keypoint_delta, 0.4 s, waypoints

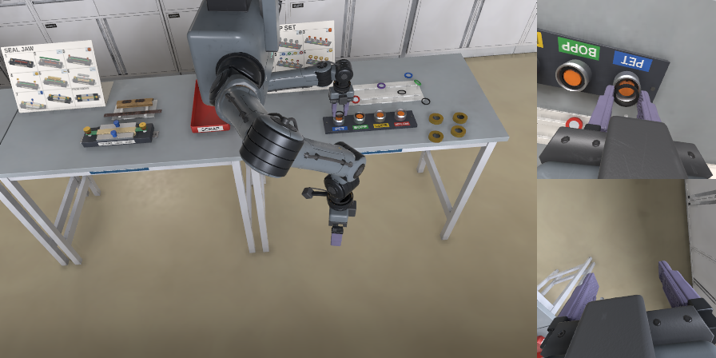R 131 1031 663, 0 100 0, -14 0 -99, 94. L 224 1195 1340, 0 100 0, -100 0 -8, 38. Base. Camera 1265, -5 77 64, 100 6 0

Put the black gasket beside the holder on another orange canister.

L500514500506500501494500500
